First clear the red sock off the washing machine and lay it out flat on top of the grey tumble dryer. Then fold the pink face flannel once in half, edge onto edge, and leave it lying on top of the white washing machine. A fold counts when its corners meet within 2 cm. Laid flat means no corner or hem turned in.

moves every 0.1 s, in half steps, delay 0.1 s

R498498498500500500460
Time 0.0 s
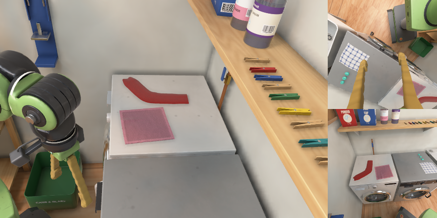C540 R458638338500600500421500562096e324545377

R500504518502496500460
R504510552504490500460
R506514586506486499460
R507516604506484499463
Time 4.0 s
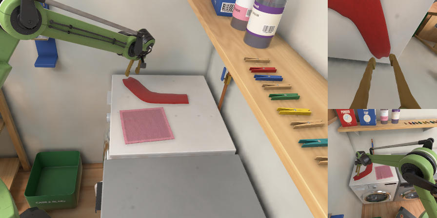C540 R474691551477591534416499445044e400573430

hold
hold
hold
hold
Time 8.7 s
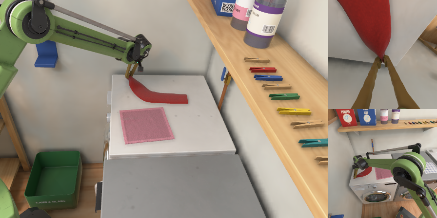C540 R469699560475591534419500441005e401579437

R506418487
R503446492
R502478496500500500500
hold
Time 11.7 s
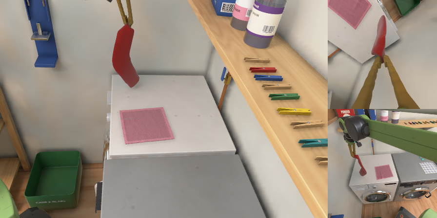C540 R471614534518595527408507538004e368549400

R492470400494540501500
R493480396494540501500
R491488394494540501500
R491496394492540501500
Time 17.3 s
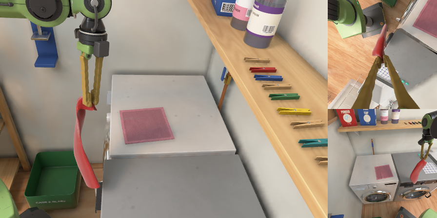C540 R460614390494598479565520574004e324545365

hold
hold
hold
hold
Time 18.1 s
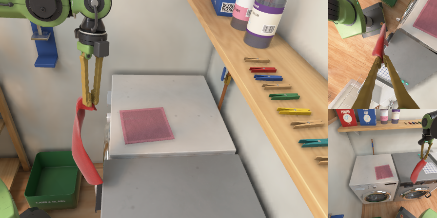C540 R460614390494598479565520574004e324545365

hold
hold
hold
hold
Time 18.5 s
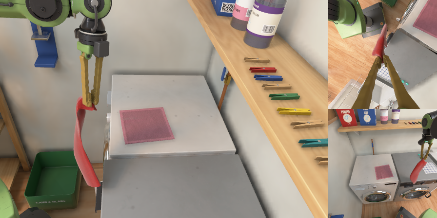C540 R460614390494598479565520574004e324545365

hold
hold
hold
hold
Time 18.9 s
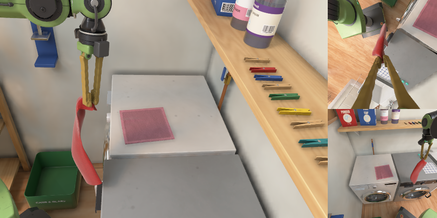C540 R460614390494598479565520574004e324545365

hold
hold
hold
hold
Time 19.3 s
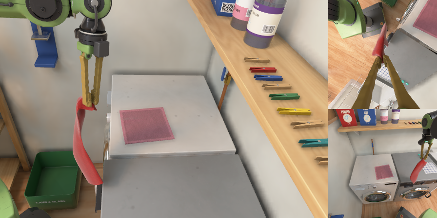C540 R460614390494598479565520574004e324545365

hold
hold
hold
hold
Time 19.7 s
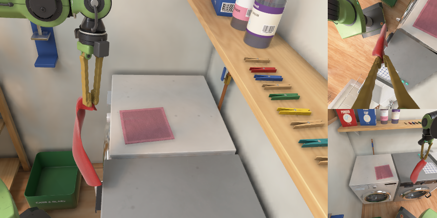C540 R460614390494598479565520574004e324545365

hold
hold
R499510488496516498500
R500522480492530499500
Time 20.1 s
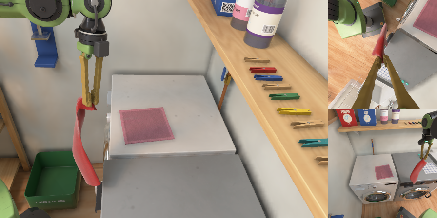C540 R460614390494598479565520574004e324545365

R499530476490536499500
R499528478490536499500
R499528476492536499500
R499528476492534499500
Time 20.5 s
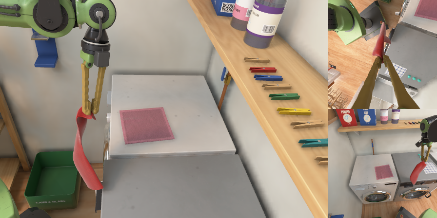C540 R460620387489596475580523555004e327544366

R499528476490534499500
R499526478490536499500
R499528478490536499500
R499528478492536499500
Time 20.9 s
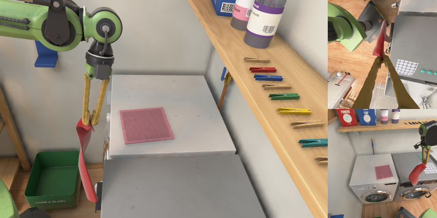C540 R460626382483595472591526532004e331544368

R499528478492536499500
R499526478492532499500
R500516486494520499500
hold
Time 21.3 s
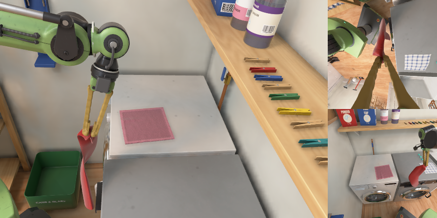C540 R461633378477593471596526507004e337543369

R498498496
hold
hold
hold
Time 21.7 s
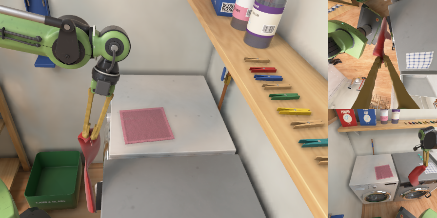C540 R460633378476593471597526504004e337543369

hold
hold
hold
hold
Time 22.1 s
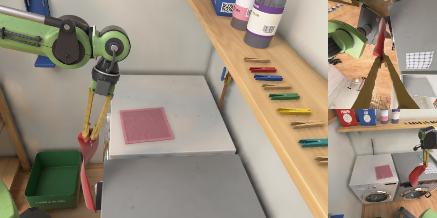C540 R460633378476593471597526504004e337543369

hold
hold
hold
hold
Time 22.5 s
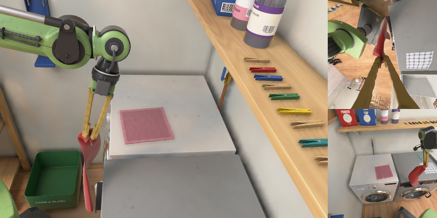C540 R460633378476593471597526504004e337543369

hold
hold
hold
hold
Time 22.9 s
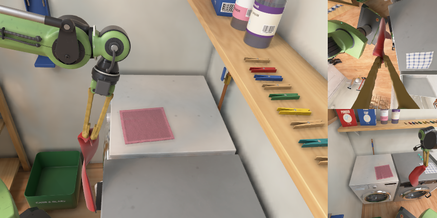C540 R460633378476593471597526504004e337543369

hold
hold
hold
hold
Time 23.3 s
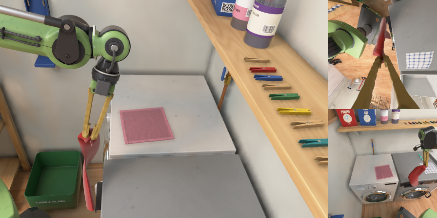C540 R460633378476593471597526504004e337543369

hold
hold
R500528498498506500500
R502562498498512500500
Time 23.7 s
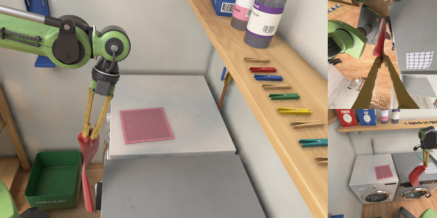C540 R460633378476593471597526504004e337543369

R510586499496514500500
R520592502496514498500
R543590505498510498500
R563580506
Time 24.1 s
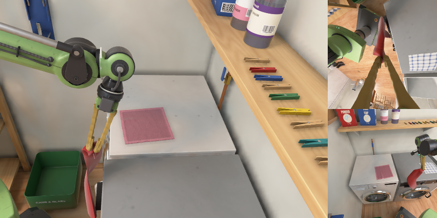C540 R463649378474592470596526495004e346543371

R579564506
R588550507502498498500
R584536508502486496500
R575528507501472492500
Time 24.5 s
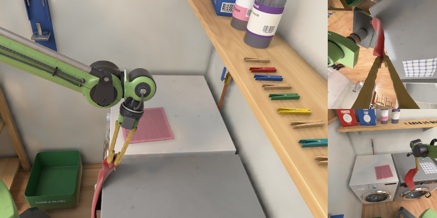C540 R478664380473592471596526494004e368545374

R567524506503464490500
R567524504503462490500
R567524504503460490500
R565524506501460490500
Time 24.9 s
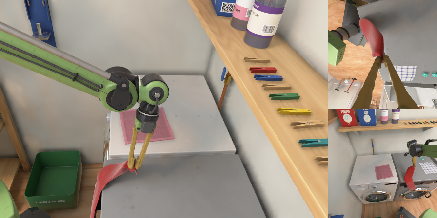C540 R493671382485593467596521516004e377548377

R565524506503460490500
R567524506503460492500
R565522504503462492500
R565522506503462490500
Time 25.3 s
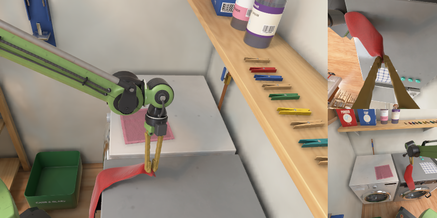C540 R507676383500594466589515543004e384550378

R565524506503460490500
R565524506501460490500
R567522508501460490500
R567522508503460492500
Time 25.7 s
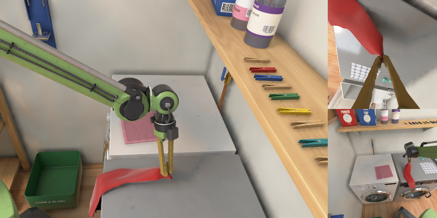C540 R521681385515594469575510566004e390552379

R565522506503460492500
R565522506503460492500
R565522508503460490500
R567522508503462490500
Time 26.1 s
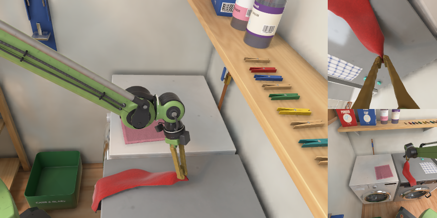C540 R535687387527593477554505584004e396555379

R565522508503462490500
R565522508503462492500
R574526509501470494500
R582528510502480496500
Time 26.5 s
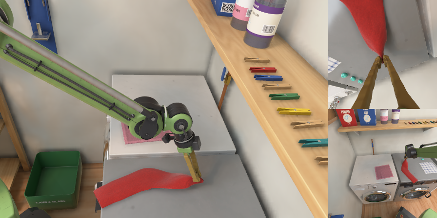C540 R550692389538591487529501596004e405559378

R592532511502488496500
R594534509
R588538507
R576536509
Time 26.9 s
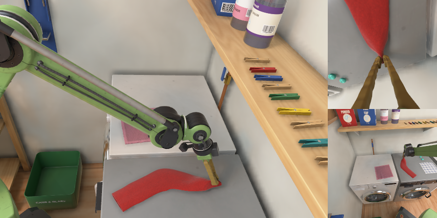C540 R568699392541591492519500598004e420569379

R557528505
R543522505
R522512501
R508506499500500500500
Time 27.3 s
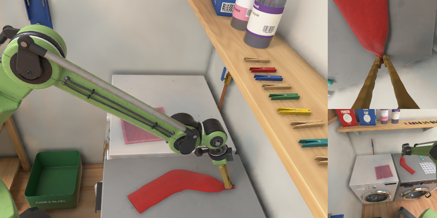C540 R581705393541591492520500598004e430578381

hold
hold
hold
R500504498500500500517
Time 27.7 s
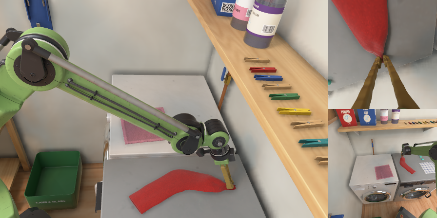C540 R582706394541591492520500598003e431579381

hold
hold
hold
hold
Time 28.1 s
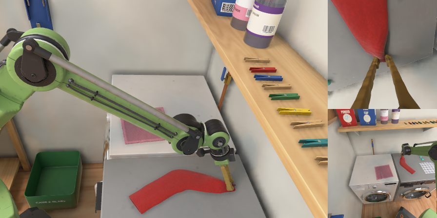C540 R582706394541591491520500598020e432579381

hold
R498500496500500498527
hold
R498500498502500500500
hold
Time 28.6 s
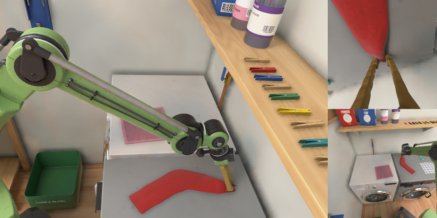C540 R582706394542590491520501598024e431579381

R500500496
R500500496500500500500
hold
R498500498
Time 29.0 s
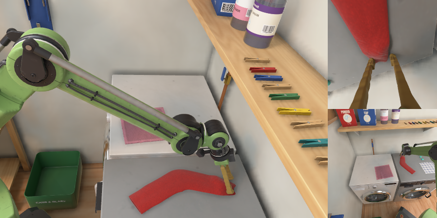C540 R582706394541591492519500598047e432579381

R496494497500500500497
R492478497
R485460496
R479442494
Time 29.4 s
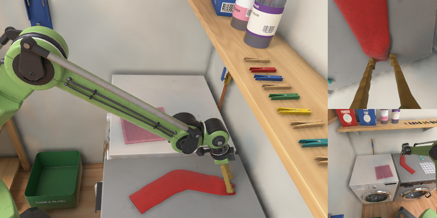C540 R582704394541591491519501598044e431578381

R475432495
R473426495
R477440497
R490466497
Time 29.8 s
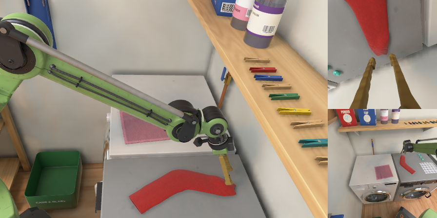C540 R577692393541591491519500598044e423571380

R498490498
hold
hold
hold
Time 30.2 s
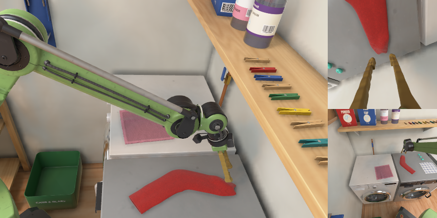C540 R576688393541591491519500598044e420569379

R488498514498484502500
R474494531495470505500
R467494540493462507500
R469494540493462507500
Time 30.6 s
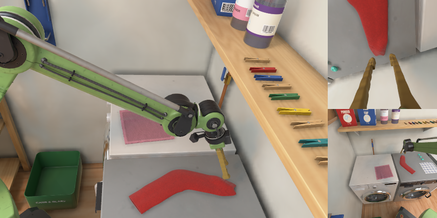C540 R573687397540591495506503600044e418568380

R470496536493462509500
R468494538493460509500
R468496538493460507500
R467496540495462507500
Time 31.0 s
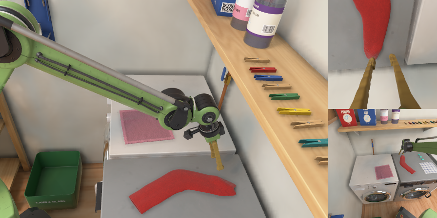C540 R567687405536593500477508597044e415566381

R468498538495462509500
R470498538493462509500
R468498538493462507500
R466498538493462507500
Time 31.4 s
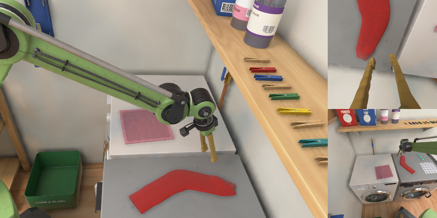C540 R560686414530595504451511587044e413564383

R468500538495462509500
R468498538495462509500
R468498538493460507500
R468500538493460507500
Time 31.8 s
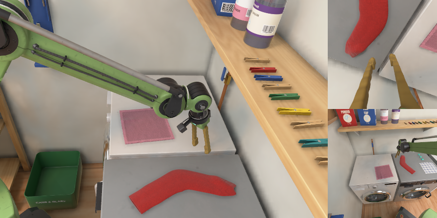C540 R553686422523597507429512569044e411564385

R468502538493462509500
R468502536493462509500
R468500538493462507500
R468502536495462507500
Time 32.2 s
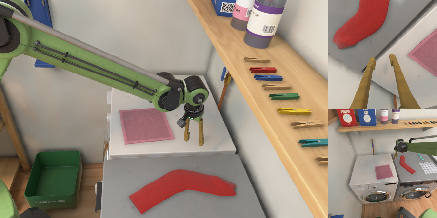C540 R547687431516598507412511546044e411564388

R468502536495462509500
R468502538493462509500
R468502538493462507500
R468504536493462507500
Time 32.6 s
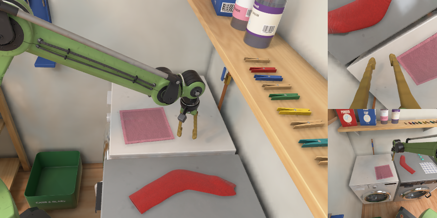C540 R540688439509599506402508519044e411564391

R468504536493462507500
R468504536493462509500
R468504536493460509500
R472506534495464507500
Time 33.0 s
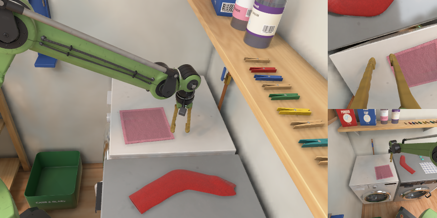C540 R534689447502600502400503491044e410565395

R483502522497478504500
R493498507
hold
hold
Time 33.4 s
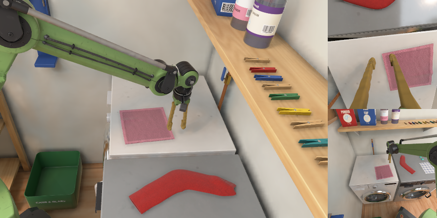C540 R531690451500600500403500478044e411566398

R495522507
R490546515500498500500
R490562519
R492562515
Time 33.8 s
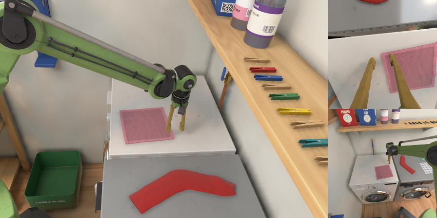C540 R530697453500600500403500477044e412567399

R495556509
R494540503502500500489
R492518497
R489504495500500500478
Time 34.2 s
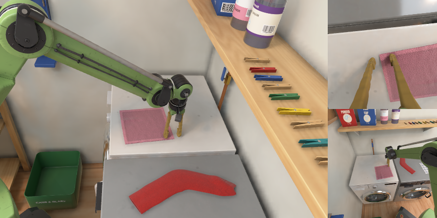C540 R528707455500600500403500477042e416571402

R489504495
R489504495500500500478
R485504496
R485502496500500498492
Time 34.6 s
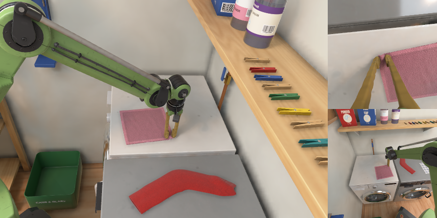C540 R526707454499600500403499477012e415570402

R489502495500500498495
R494504497500500500495
hold
R500502498
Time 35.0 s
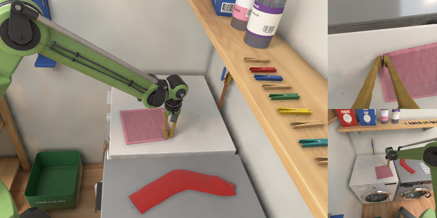C540 R524707454499600499403499477005e414569402

hold
R500500498502500498500
R496488497501500494500
R487474495503500492500
R479454494504500485500
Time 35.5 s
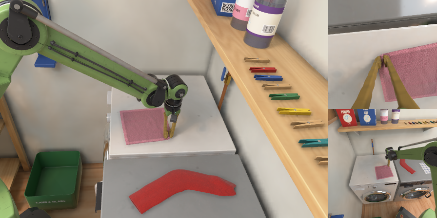C540 R524706454501600500403501477005e413568401

R473442491504500483500
R465436490506500479500
R458436489505500477500
R448440486505500477500
